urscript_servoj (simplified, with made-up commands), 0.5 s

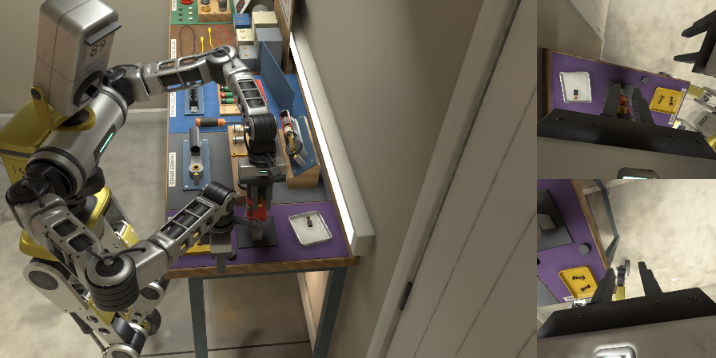R joints 95 38 -95 106 -87 88 50, 425 -129 117, 0 0 -100, 31 -95 1, 41. L joints 104 19 -97 83 -74 76 -10, 494 10 186, 7 -22 -97, -95 -30 0, 22. Torso joints 426. Base. Camera 646 -914 1144, -11 72 -68, 98 19 4
right: servoj([1.6609, 0.6549, -1.6528, 1.8436, -1.5134, 1.5285, 0.8645])
right: rq_move(160)
left: servoj([1.8191, 0.3399, -1.6885, 1.4440, -1.2922, 1.3345, -0.1768])
left: rq_move(205)
set_torso([0.426])
set_base([0.000, 0.000, 0.0000])

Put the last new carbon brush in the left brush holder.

right: servoj([1.6605, 0.6539, -1.6529, 1.8415, -1.5134, 1.5282, 0.8635])
left: servoj([1.8684, 0.3212, -1.6712, 1.2633, -1.2474, 1.4912, -0.3144])
set_base([0.000, 0.000, -0.0002])
